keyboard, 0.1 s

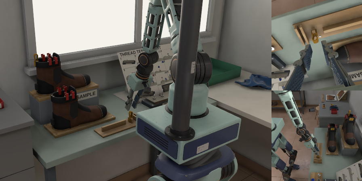R 1 654 1419, -23 93 29, -78 0 -62, 29. Base. Camera 757, 1 38 93, 100 -3 0

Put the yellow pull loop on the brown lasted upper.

> f12
